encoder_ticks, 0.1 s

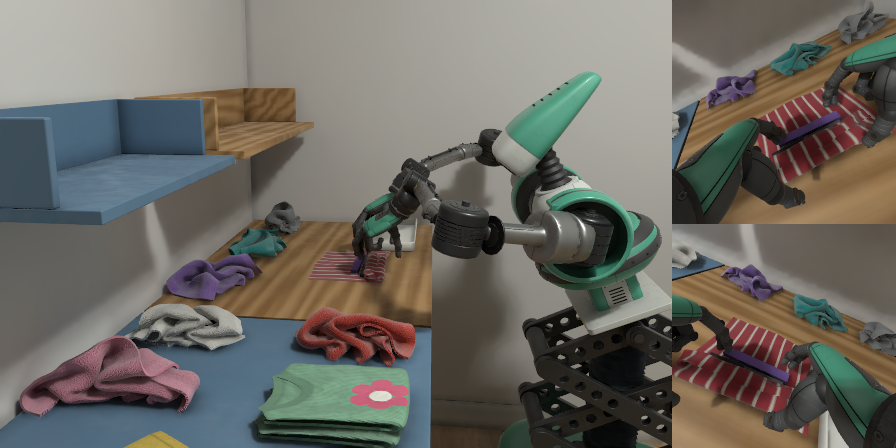R joints -21 120 51 120 85 -46 69, 587 -147 61, -1 33 -94, 100 0 -1, 76, tips 15 1 125, 23 92 125, 6 92 125, -10 40 66, -21 39 60. L joints 124 33 -88 113 67 -76 89, 566 -24 58, -4 -26 -97, -100 -1 5, 80, tips 15 0 125, 24 -95 125, 6 -94 125, -10 -40 66, -21 -39 60. Torso joints 56. Base. Camera 437 1544 511, 15 -96 -23, -99 -15 0
1813,3419,2626,3409,3018,1520,2834,76,15,1,125,23,92,125,6,92,125,-10,40,66,-21,39,60,3457,2427,1047,3331,2815,1188,3057,80,15,0,125,24,-95,125,6,-94,125,-10,-40,66,-21,-39,60,56,0,0,2048

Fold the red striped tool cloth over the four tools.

1815,3451,2643,3366,3120,1463,2774,76,15,1,125,24,91,126,6,92,125,-10,40,66,-22,39,59,3457,2412,1065,3269,2892,1175,3004,80,15,0,125,23,-95,125,6,-94,125,-10,-41,66,-21,-39,60,55,0,0,2048
